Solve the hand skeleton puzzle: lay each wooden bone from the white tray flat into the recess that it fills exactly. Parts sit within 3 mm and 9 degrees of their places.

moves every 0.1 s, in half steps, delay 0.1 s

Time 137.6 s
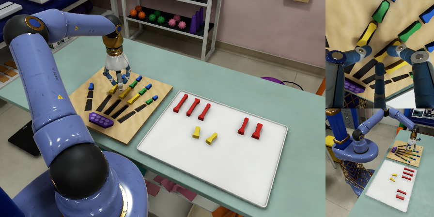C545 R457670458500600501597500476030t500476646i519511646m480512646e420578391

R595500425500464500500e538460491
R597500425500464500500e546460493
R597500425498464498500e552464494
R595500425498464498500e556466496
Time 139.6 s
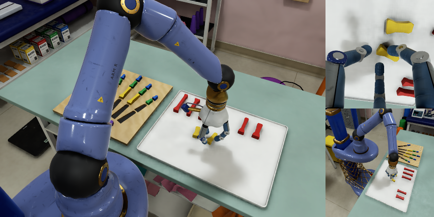C545 R539675395500600500569500572032t500476647i520512647m479512647e478559385

R500502500
R500508500
R500518498500498500500
R500520498
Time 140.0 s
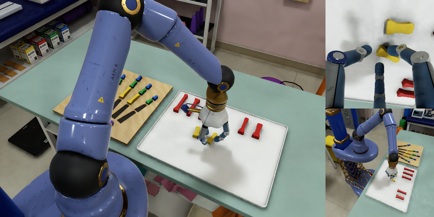C545 R539677395500600500569500573032t500476647i520512647m479512647e478560385

R500516500
R500512500
R500508500
hold
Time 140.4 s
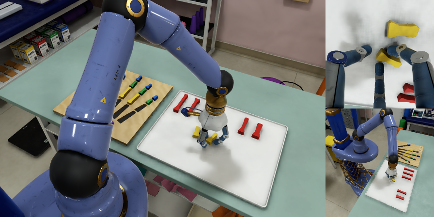C545 R539680395500600500568500573032t500476647i520512647m479512647e480562386

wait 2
Rt500507500i495497500m505497500
hold
Rt500507499m505497499
Rt500507499i495497499m506497499
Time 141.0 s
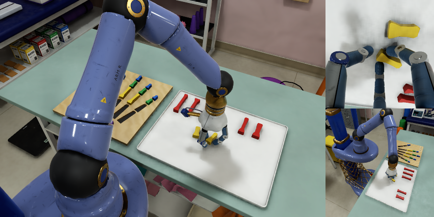C545 R539680395500600500568500573024t500481647i517510647m482510647e480562386

Rt500506500i495497500
Rt500505500i498498500m502499500
Rt500501500
Rt500502498i496498497m504498498
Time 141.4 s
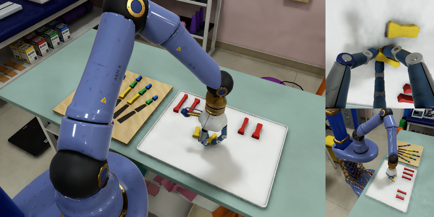C545 R539680395500600500568500573015t500487647i514508647m485508647e480562386

Ri495498497
hold
hold
R500482500
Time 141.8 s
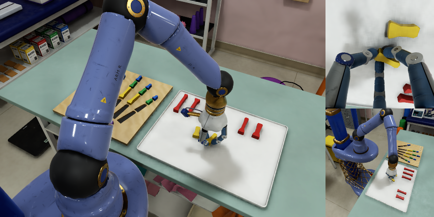C545 R539680395500600500568500573014t500487646i514508646m486508647e480562386

R498466502
R488464507
R475472516
R454478527500502500500e452488499
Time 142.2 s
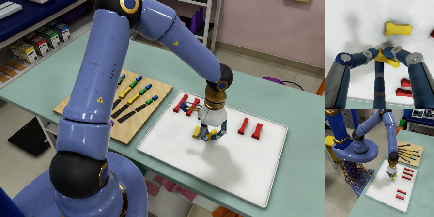C545 R538675395500600500568500573014t500487646i514508646m486508647e477559384

R432484539
R413488552
R400494559498502500500
R392496564
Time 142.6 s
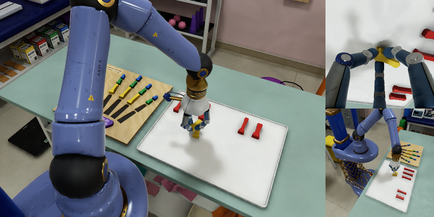C545 R522671405501600500569499572014t500487646i514508646m486508647e465556384

R392498566500502500500e424500499
R394498563e428504499
R392498564500502502500e430506499
R396498561500504502500e438510498
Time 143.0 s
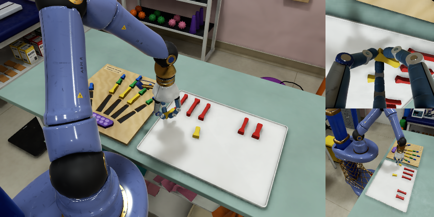C545 R499671419501600500570499571014t500487646i514508646m486507647e449555383

R400500559e442512498
R413504550e452516499
R433508541e464516502
R456516527
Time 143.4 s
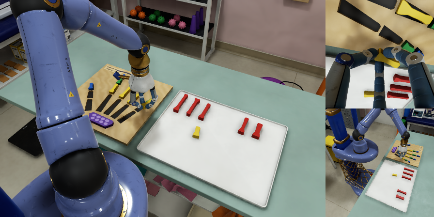C545 R481671430501600500571500570014t500487646i514508646m486507647e436558383

R473520516
R488514507502502502500
hold
R500500500500500500500
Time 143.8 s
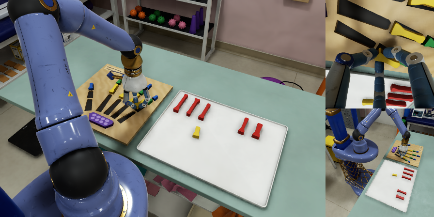C545 R474674434500600500572500570014t500487646i514508646m486507647e433561385

hold
hold
R500508500
R500514500500498500500
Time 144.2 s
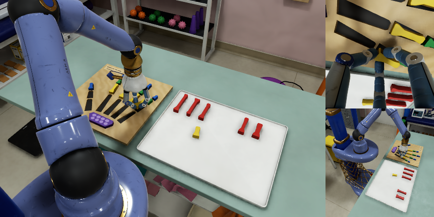C545 R474674434501600500572500570014t500487646i514508646m486507647e433561385

R500516500
R502514500
R502512500i496499499m505499498
R500510500
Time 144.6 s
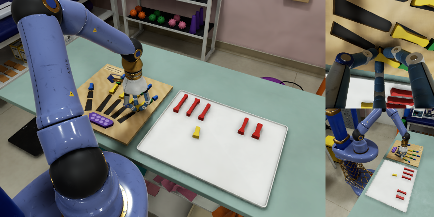C545 R474678434501600500571500570014t500487646i514508646m486507647e433563386

hold
hold
Rt500501500i497499499m503499499
Ri499500500m501500500
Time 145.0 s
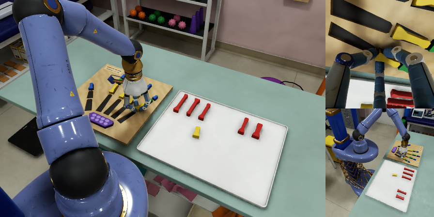C545 R474679434501600500571499570014t500487646i514508647m486508646e433563387

Rt500499500i501500500m499500500
Rt500498500i501501500m499501500
Ri502501500m498501500
Rt500497500i503502500m498502500
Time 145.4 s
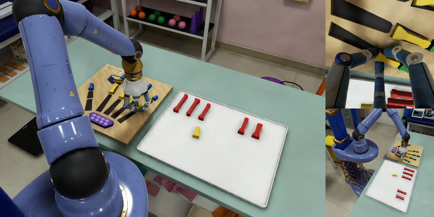C545 R474679434501600500571500570017t500486646i514508647m485508647e433563387

Rt500493500i506503500m495503500
Rt500492500i508505500m493505500
Ri508504500m494504500
Ri504502500m497502500
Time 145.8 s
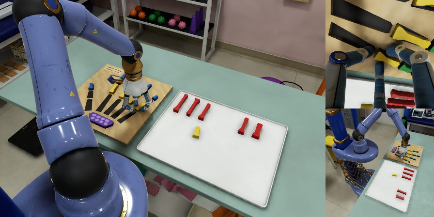C545 R474679434501600500571500570030t500478646i520512646m480512647e433563387

R500498500i501500500
R500484500t500499500i499499500
R502470498i498499500m501499500
R511468491500496500500
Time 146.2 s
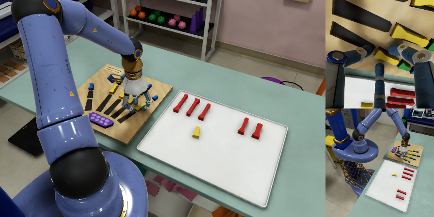C545 R474678434501600500571500570034t500477646i522513646m478513647e433563386

R525474484500492500500
R548480473500488500500
R570486461500482500500e540482495
R591494448500476500500e554482498
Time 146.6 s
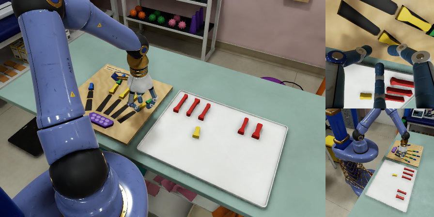C545 R479672431501600500567499574032t500476646i521512646m479512646e437558383

R602498441500474500500e568484499
R608500436500472500500e574486497
R610500434500470500500
R606500437498472498500
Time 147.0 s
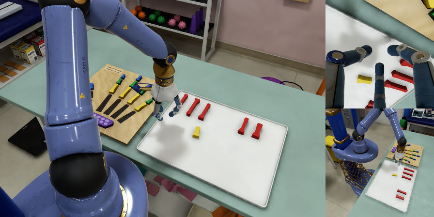C545 R503671417500600501550499587032t500476646i521512646m479512646e451554383

R602502439498474498500
R589506448500476498500
R569510459500482500500
R546516473498488500500e535514508
